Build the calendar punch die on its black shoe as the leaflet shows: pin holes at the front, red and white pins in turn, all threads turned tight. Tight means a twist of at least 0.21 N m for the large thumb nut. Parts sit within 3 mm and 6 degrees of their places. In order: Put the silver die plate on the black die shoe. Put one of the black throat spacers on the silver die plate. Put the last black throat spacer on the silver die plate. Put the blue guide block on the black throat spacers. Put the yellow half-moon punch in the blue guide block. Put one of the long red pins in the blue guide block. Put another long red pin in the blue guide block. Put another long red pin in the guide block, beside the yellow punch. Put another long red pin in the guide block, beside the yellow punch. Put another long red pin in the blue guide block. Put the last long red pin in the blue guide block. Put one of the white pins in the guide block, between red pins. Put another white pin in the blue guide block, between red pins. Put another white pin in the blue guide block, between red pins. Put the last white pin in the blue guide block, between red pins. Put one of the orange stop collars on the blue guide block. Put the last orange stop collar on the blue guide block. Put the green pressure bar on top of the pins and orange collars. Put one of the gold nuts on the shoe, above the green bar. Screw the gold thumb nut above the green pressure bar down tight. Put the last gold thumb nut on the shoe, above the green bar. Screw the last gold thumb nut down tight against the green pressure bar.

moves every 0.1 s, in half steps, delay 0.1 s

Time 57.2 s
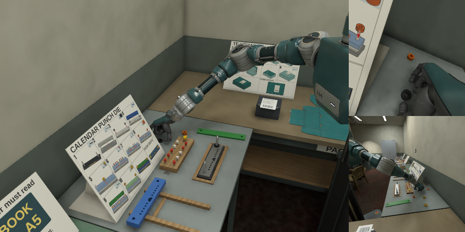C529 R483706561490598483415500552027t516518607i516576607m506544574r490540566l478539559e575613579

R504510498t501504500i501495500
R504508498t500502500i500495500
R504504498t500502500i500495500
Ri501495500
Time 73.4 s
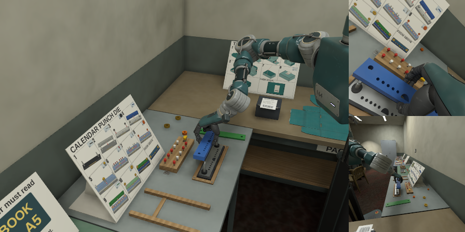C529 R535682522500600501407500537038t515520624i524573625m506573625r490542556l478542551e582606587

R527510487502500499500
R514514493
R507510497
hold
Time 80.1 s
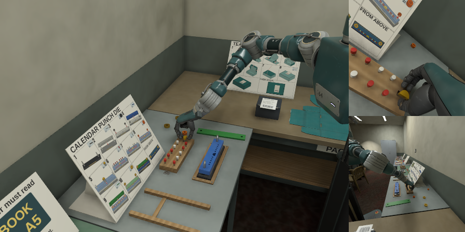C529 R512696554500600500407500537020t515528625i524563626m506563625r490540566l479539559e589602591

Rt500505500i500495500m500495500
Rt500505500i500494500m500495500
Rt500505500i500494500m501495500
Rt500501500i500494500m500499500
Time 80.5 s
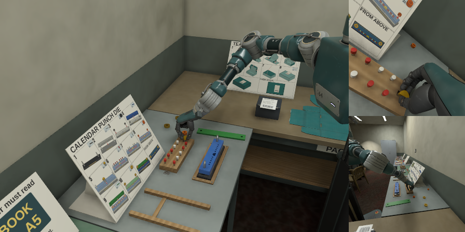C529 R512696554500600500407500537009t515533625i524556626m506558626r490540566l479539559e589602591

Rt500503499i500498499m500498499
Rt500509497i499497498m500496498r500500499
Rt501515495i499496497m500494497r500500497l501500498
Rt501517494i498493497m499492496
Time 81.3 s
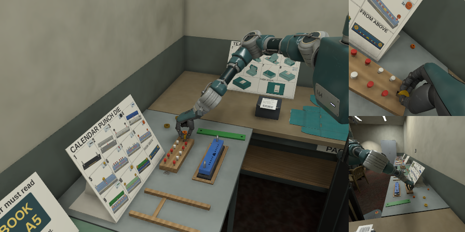C529 R512692554500600500407500537006t515535624i524555625m506557625r490540561l480539555e589600592

R507448492
R524456473r500501497l500500498
R543468450
R556482433
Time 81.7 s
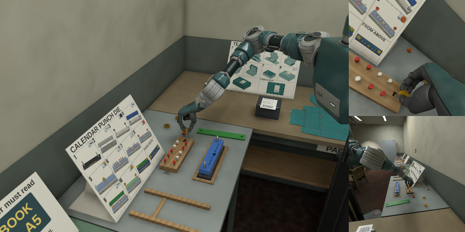C529 R516684549500600500407500537006t515535624i524555625m506557625r491541558l479539553e592597593

R563494423r499501498l500501499
R565498419
R567500418
R566500421r500502499l500501499e471522481
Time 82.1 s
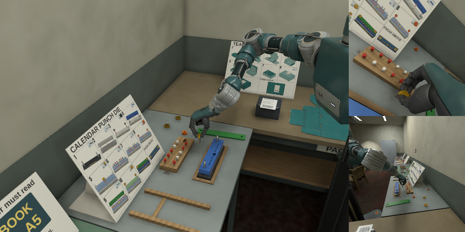C529 R530683533500600500407500537006t515535624i524555625m506557625r490542556l479540552e589601591

R563500427500500500500
R547502441
R535510458l500501500
R519508480
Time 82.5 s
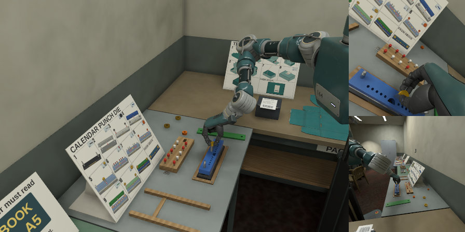C529 R540684520499600500407500537006t515535624i524555625m506557625r490543556l478541551e583607587

R507502492
hold
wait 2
R502502499500496500500
R504506498500492500500
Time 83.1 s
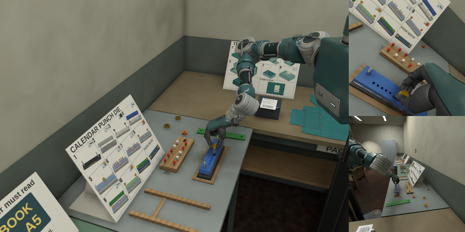C529 R540684519500600500407500536006t515535624i524555625m506557625r490543556l478541551e583608586

R504508500
R502510499
R502510499
R501510497
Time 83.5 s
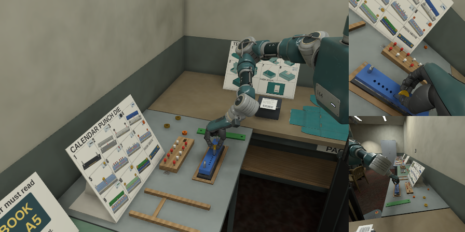C529 R541687520500600500406500533006t515535624i524555625m506557625r490543556l478541551e583608586

R502510499
R502510499
R504510498
R503510496
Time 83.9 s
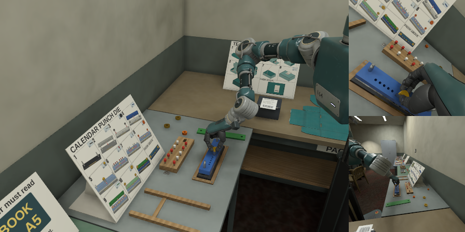C529 R541689520500600500406500533006t515535624i524555625m506557625r490543556l478541551e583609586

R503510496
R501510497
R502510499
R502510499
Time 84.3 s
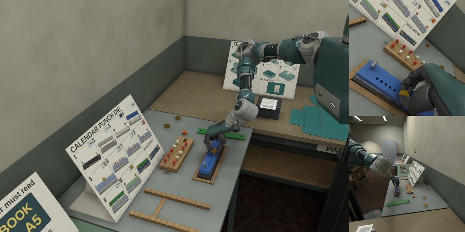C529 R541691520500600500406500533006t515535624i524555625m506557625r490543556l478541551e583611585

R502510499
hold
hold
Rt501513496
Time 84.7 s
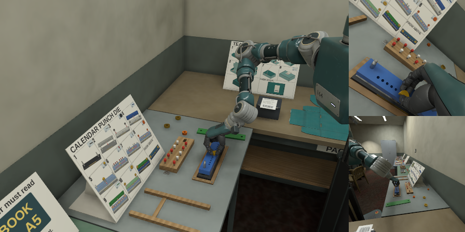C529 R541693520500600500406500533006t515535624i524555625m506557625r490543556l478541551e583611585

Rt500506498i499497499m500496498
R502498499t500499500i500501500m500501500
hold
R502494499t500499500i500502500m500502500
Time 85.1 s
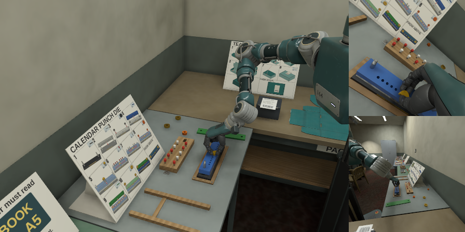C529 R541693520500600500406500533009t515533624i524556625m506558625r490543556l478541551e583611585

R501486497t500498500i500502500m500502500
R503480496t500497500i500503500m500503500
R504476498t500492500i500510500m500509500r500500503l501498502
R502476499i500511500m500510500r500498506l501498505
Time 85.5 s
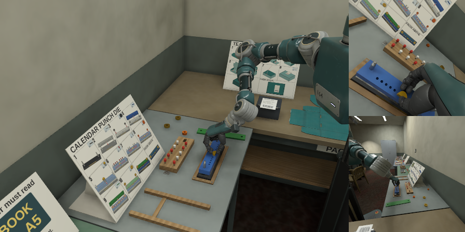C529 R541690520500600500406500533015t515530624i524560625m506561625r490543556l478541551e583610586

Rr500499504l501498505
Rr500498505l500499502
R502498499r500499504l500500502
Rr500498503l500500502
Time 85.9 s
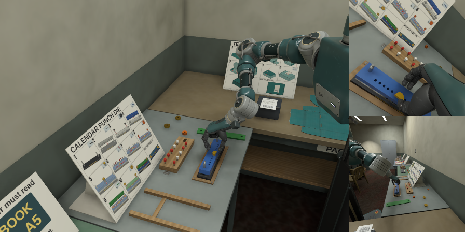C529 R541688520500600500406500533030t515524624i524569625m506570625r490541562l479539556e584609586

Rr500500501
Rt500496501i500506502m500496498l500500501
Rt500485502i498517502m499483486l500500501
Rt500474501i495525501m499474467r500500501l500500501
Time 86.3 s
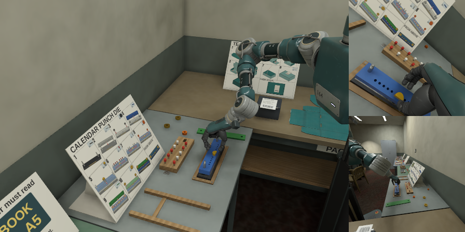C529 R541688520500600500406500533036t515519626i523577627m505563621r490541564l478539558e584609586

Rt500470498i494525498m500481462l501500501
Rt500479497i494519496m501492470r500500502l501500501
Rt500489497m501499482
hold
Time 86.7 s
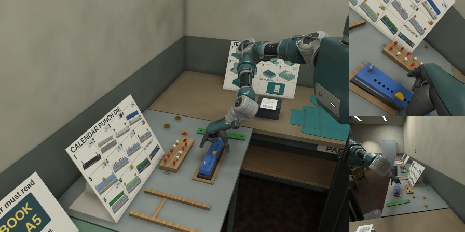C529 R541688520500600500406500533069t515489623i516604624m506544579r490541566l479539559e584609586

Ri499502499m500500496
hold
R502500499t500508501i499497501m500500499
R494500505t500514502i500492501
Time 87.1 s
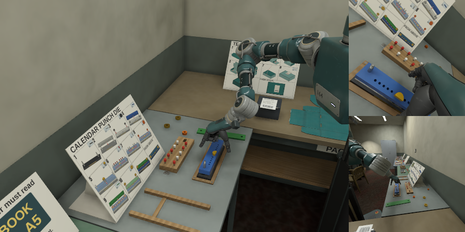C529 R541688520500600500406500533068t515490623i515602625m506544575r490541566l479539559e584609586

R484500512t500516501i500488501
R474500519t500513500i500489500
R470500526t500511500i500490500
R462500532500502500500t500512500i500490500e504478509
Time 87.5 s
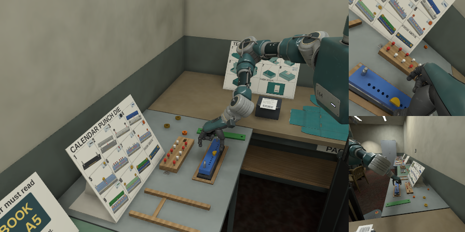C529 R535688524500600500406500533042t515508624i515588626m506544574r490541566l479539559e585607588

R457500534t500513500i500490500
R454502538t500510500i500490500
R456502537501502502500t500509500i500489500
R454500538501502502500t500508500i500487500
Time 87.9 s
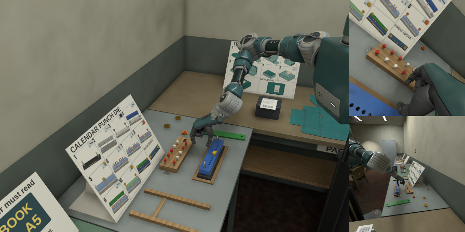C529 R526689532500600500406500535022t515522625i515575626m506544574r490541566l479539559e585603589

R454500538500502500500t500499499i500497499
R455504540t500506498i500492498m500500499r500500498l500500499
R459508535t500502500i500496500m501500500r500499500l500500501
R470518526m500500501
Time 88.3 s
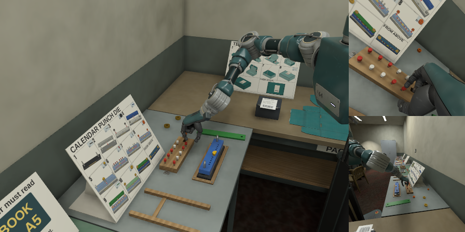C529 R516690541500600500407501536012t515527623i515565625m506544574r490540565l479539559e586602589

R480526514t500501501m500500501r500500501l500500501
R492528506t500503500i500496499l500500499
R498524501t501509498i501491497m500500497r500500498l500500498
Rt500501500i499500500m500500499r499500500l500501500
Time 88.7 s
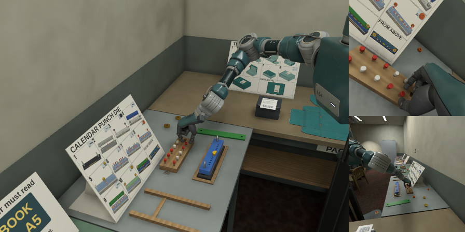C529 R513695543500600500406500535006t515531624i516561624m506544574r490540566l479539559e584605588

R502504499l500500501
Ri499505501m500500502r500500501
Rm500500501
Ri500501500
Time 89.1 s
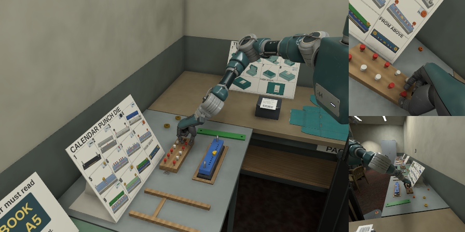C529 R513696543500600500407500535009t515529624i515564625m506544574r490540566l478539560e584605588

hold
hold
hold
hold
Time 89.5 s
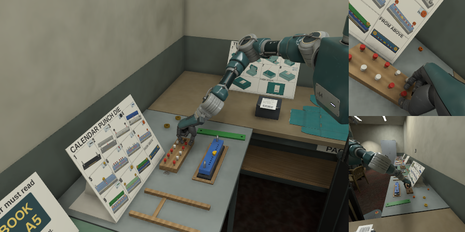C529 R513696543500600500407500535009t515529624i515564625m506544574r490540566l478539560e584605588

hold
Rt500501500
Rt500505500i500496500
hold
R502500499t500505500i500495500
Rt500504500i501495500
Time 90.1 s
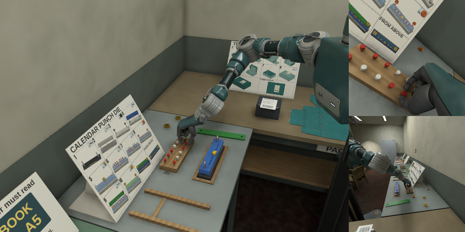C529 R513696543500600500407500535003t515534624i515561625m506544574r490540566l478539560e584605588

Rt500504500i501495500
R503496496t500501500i500499500
R504480498t500505498i500495498m500500499r500500499l501500499
R504460498t501510496i501491496m500500497r500500497l501500497
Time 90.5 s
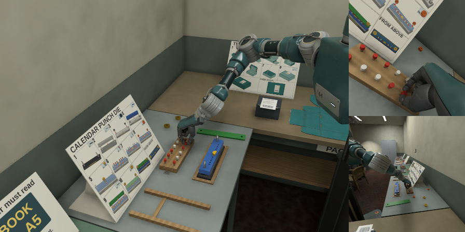C529 R513696543500600500406500535001t515535625i516559626m506544574r490540566l478539560e584604588

R508444498t501512496i502489496e511470513
R520438495m500500497r500500497l501500497
R547454491m500500497r500500497l501500497
R574476484m500500497r500500497
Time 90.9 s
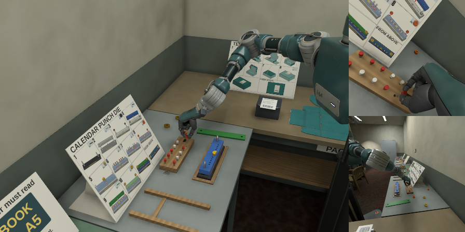C529 R515684543500600500407500536000t515537624i516558625m507544571r490540563l479539556e588599592

R593490481m500500497r500500497l500500498
R597496480500502500500m500500497r500500497l500500498
R595500480
R586502480m500500497r500501498l500501498
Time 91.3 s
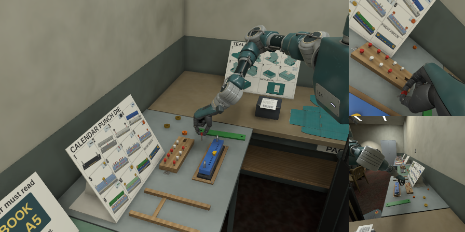C529 R534683539500600500407500536000t515537624i516558625m507544567r491540559l479539553e596597595

R568506485
R548510488m500500497r499501498
R526508494
Rt502510497m500501498r500501499l500501499
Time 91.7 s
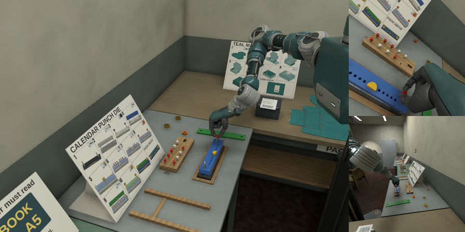C529 R547684537500600500407500536000t515537624i516558625m507544564r490541557l479540552e599597596

hold
R501500497
Rr499502499l500501500
R502502499
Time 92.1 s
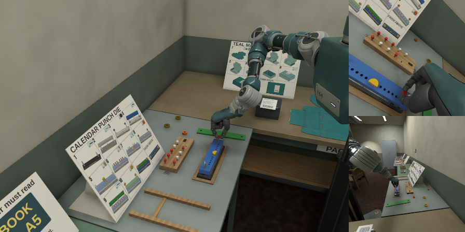C529 R547684537500600500407500536000t516536624i516558625m507545563r490541557l478541551e599598596

R501504502
R501508502
R502510499
R503510496
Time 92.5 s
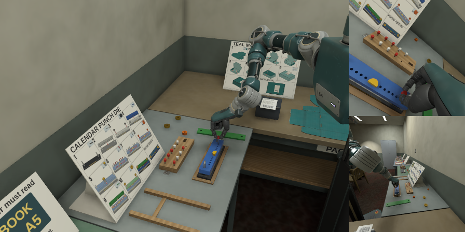C529 R547686537500600500407500536000t516536624i516558625m507545563r490543556l478542551e598598596

R501510497
R502510499
R502510499
R504510498
